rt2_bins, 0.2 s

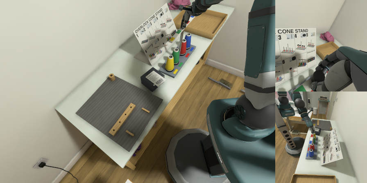R 131 -627 1089, 26 -8 -96, -27 -96 1, 27, tips 14 26 124, 22 67 126, 5 68 125. Base. Camera 380 178 1636, 7 -55 -83, -99 4 -11

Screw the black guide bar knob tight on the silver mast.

0 128 128 128 128 128 129 150 129 121 128 128 136 127 128 135 128 128 128 128
